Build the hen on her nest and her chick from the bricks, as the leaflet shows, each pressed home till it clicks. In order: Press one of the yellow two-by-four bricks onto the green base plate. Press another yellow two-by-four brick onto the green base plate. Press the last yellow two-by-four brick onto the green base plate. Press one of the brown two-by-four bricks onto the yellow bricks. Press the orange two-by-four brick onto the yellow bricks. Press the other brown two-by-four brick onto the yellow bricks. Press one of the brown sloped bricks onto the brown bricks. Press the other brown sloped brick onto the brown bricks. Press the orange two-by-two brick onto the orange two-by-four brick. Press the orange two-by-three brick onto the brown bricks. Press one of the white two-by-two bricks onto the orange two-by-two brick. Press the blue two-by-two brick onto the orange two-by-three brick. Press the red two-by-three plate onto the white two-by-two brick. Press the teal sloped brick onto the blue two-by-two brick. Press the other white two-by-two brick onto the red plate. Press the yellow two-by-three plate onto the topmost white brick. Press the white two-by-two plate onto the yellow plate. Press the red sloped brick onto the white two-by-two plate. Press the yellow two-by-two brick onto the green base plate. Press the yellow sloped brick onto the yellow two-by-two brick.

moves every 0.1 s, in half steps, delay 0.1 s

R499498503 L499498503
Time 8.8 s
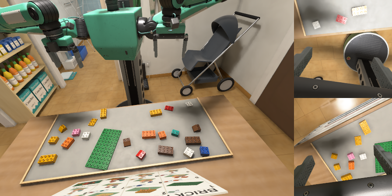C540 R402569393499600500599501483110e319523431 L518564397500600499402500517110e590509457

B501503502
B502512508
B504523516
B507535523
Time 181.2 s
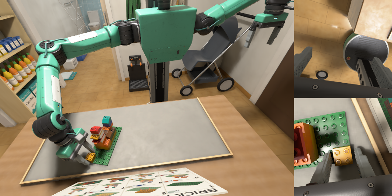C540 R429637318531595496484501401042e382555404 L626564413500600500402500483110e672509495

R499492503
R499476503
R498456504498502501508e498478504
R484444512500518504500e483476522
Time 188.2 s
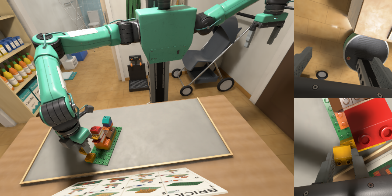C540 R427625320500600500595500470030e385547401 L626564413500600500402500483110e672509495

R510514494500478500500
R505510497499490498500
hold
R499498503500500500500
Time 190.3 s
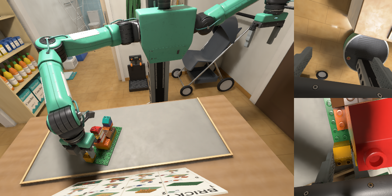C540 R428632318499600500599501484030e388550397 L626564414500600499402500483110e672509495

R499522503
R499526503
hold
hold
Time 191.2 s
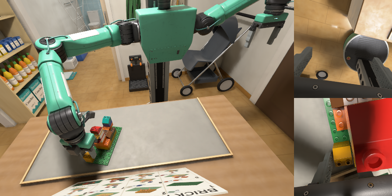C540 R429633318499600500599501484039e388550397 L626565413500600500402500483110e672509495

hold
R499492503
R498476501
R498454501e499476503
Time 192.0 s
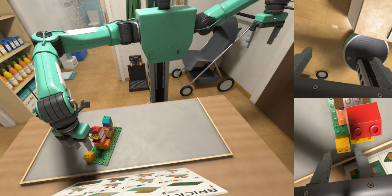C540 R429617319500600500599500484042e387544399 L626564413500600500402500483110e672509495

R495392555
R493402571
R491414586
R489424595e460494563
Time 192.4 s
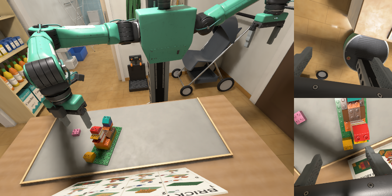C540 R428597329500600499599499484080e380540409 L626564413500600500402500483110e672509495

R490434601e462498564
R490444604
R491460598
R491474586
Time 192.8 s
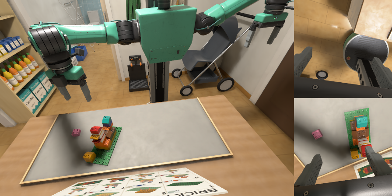C540 R425582352500600499599499484080e371540424 L626564413500600500402500483110e672509495

R493490571503500501500
R495502555
R499506532
hold
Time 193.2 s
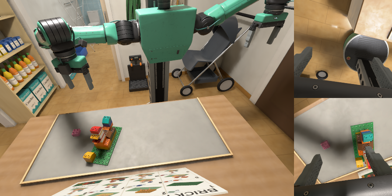C540 R424580365500600499599500484080e366545433 L626564413500600500402500483110e672509495

hold
hold
hold
hold
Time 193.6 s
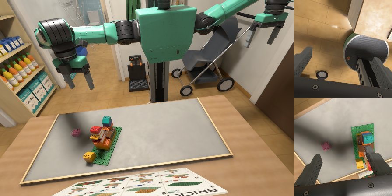C540 R424580365500600500599500484080e365546434 L626564413500600500402500483110e672509495

hold
hold
hold
hold
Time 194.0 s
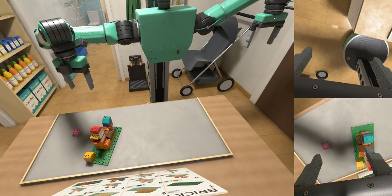C540 R424580365500600500599500484080e365546434 L626564413500600500402500483110e672509495

hold
hold
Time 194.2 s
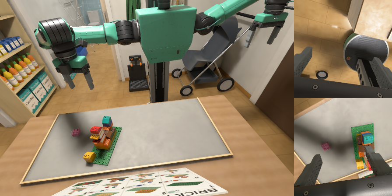C540 R424580365500600500599500484080e365546434 L626564413500600500402500483110e672509495

hold
hold
hold
R499498503
done
